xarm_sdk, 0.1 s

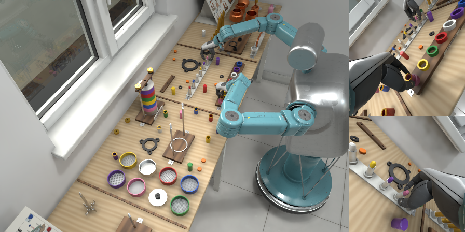R 709 -219 54, -1 0 -100, 100 0 -1, 15, tips 15 25 124, 16 67 126, 6 44 75. L 519 64 50, 2 -1 -100, -94 35 -2, 11, tips 15 -29 124, 15 -65 125, 7 -45 63. Base. Camera 257 1118 1177, 30 -57 -76, -91 -41 -5
right.set_servo_cartesian([708.9, -218.9, 54.3, -179.5, 0.2, 89.8])
right.set_gripper_position(133)
right.move_thumb(15.1, 25.3, 124.1)
right.move_index(15.5, 67.1, 125.7)
right.move_middle(6.2, 43.5, 74.5)
left.set_servo_cartesian([519.4, 63.5, 50.3, -179.0, -0.1, -110.3])
left.set_gripper_position(94)
left.move_thumb(14.9, -29.4, 124.1)
left.move_index(15.0, -65.4, 125.5)
left.move_middle(6.6, -44.6, 62.9)
base.move(0.0, 0.0, 0.0)

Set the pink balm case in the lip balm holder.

right.set_servo_cartesian([709.4, -218.6, 48.9, -179.8, 0.3, 89.8])
right.set_gripper_position(89)
right.move_thumb(15.1, 28.2, 124.1)
right.move_index(15.5, 61.2, 125.6)
right.move_middle(6.2, 43.5, 75.0)
left.set_servo_cartesian([519.5, 63.5, 50.1, -179.0, -0.1, -110.3])
left.set_gripper_position(137)
left.move_thumb(14.9, -23.9, 124.2)
left.move_index(15.0, -70.9, 125.5)
left.move_middle(6.6, -44.6, 64.4)
base.move(0.1, 0.1, 0.0)
